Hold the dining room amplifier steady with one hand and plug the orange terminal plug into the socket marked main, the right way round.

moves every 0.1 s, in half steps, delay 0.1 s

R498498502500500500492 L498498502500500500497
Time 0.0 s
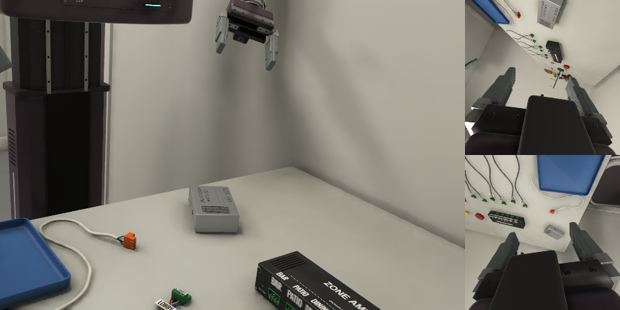C519 R432533388549587504432535565094e401429428 L510532483499558418596524516094e501430536

R508508509498492502500 L498502500499496508500
R520524519496478509482 L497508496500490522493
R534546528493460516500 L496516489501482538500
R547564536489444518484 L495524483502474555493
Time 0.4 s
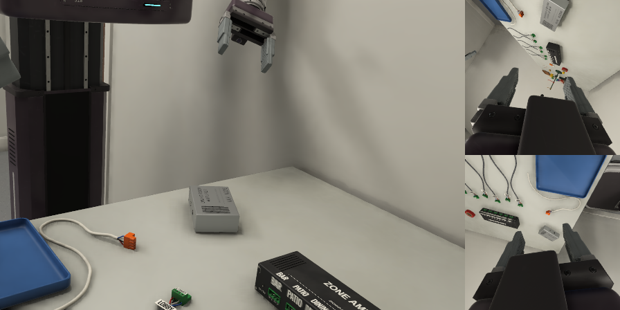C519 R435537390545589508424533556071e403430428 L509533482497558418591535521084e502431535

R554572539487434519500 L494528481503470562500
R554572539487432519485 L494528481504470564493
R552570537487432517500 L494526481505470562500
R551568535486430513500 L493524483508468564493
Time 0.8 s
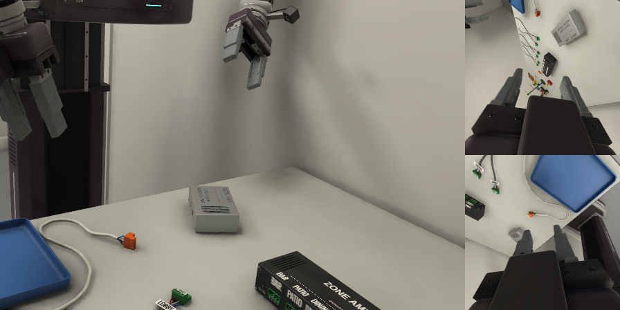C519 R447553398525595517403523510040e417439424 L508539477488557419559570540070e509437529

R552568531486430511500 L492524481508468564500
R554568527488430510500 L494526481508470564493
R555566524488430510500 L496526480510470563500
R557564522489430508500 L496526480512470563493
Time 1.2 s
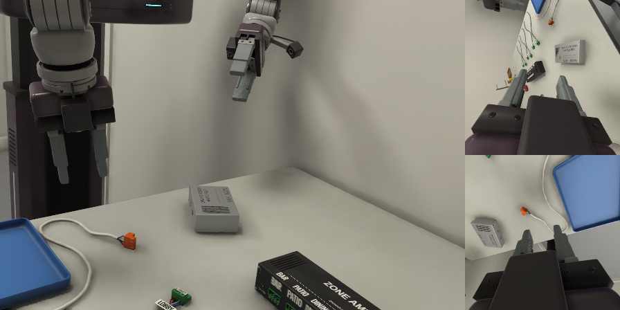C519 R459568404506598517411513456040e433451425 L507545472480555419510584554056e516444523

R557564520489432508500 L496524480512470563500
R557566520489432508500 L494524481512470563493
R550556517489438506500 L494526481513472563500
R539540511491454504500 L496524480515472562500
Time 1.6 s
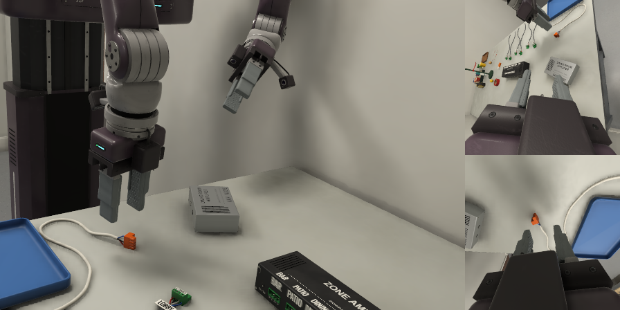C519 R472583409492599509444503417040e448466430 L506551467472551419459570558042e520452518

R524524508494472503500 L496524480518472564500
R509510504 L498524480518472564500
R500500500 L498524480518474564500
L498524480520474563500
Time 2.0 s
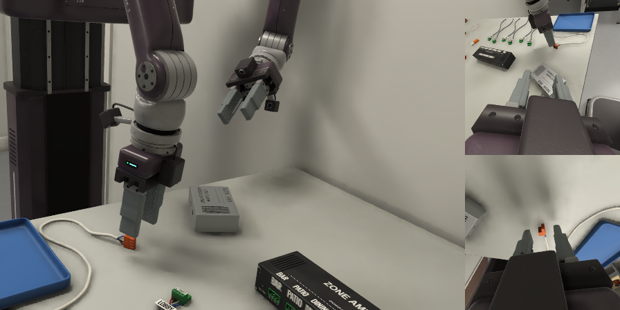C519 R476588410489599504460499408040e454473434 L506557462465547419422533553042e524460513

L498524480520476563500
L499524482520476563500
L499526482522476563500
L501524482524476563500
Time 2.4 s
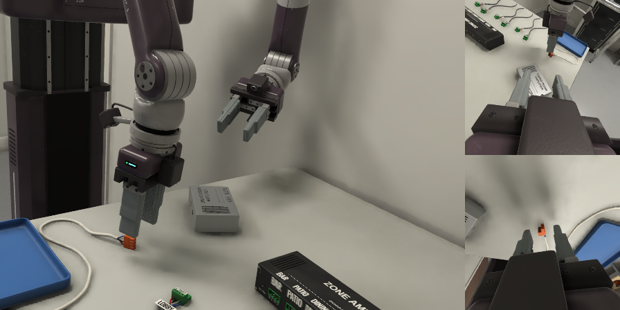C519 R476588410489599504460499409040e454473434 L506563458458541419409483538042e526469510

L501524482526478562500
L501524482526480562500
L503524481526480564500
L503524481526480564500
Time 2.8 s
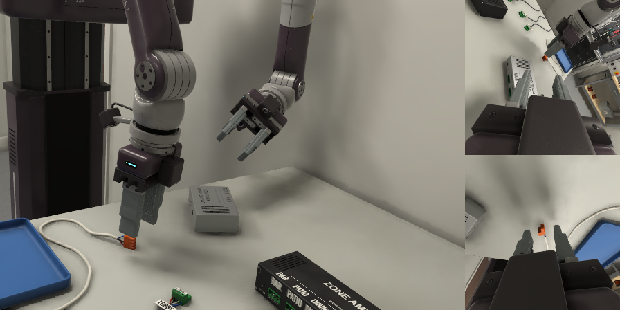C519 R476588410489599504460499409040e454473434 L507568453452535420424437517042e527478507

L503522483526482562500
L506522487528482562500
L506520489524486555500
L507514493520490541500
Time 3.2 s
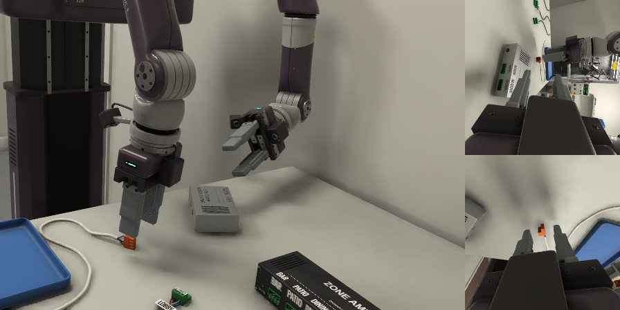C519 R476588410489599504460499409040e454473434 L508574449448528420461408493042e528489506

L504508497513494526500
hold
hold
L498498500
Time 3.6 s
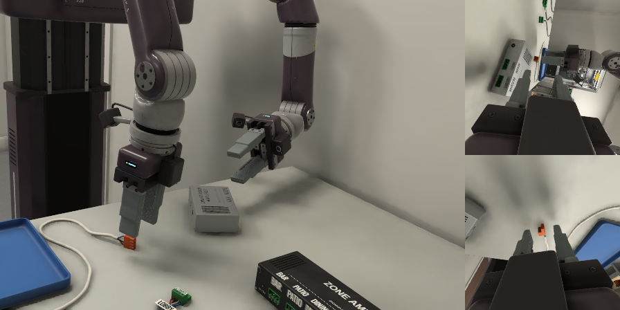C519 R476588410489599504460499409040e454473434 L509575448446526420477404484042e528494507

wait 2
R498496502
L496496503
hold
L498498500
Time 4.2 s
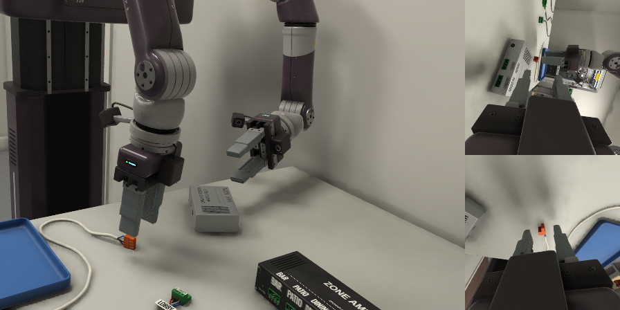C519 R476587410489599504460499409040e454472434 L509575448446526420477404484042e528494506

hold
R498500500500500500491
R500506500500500498500
R502514500500500498486
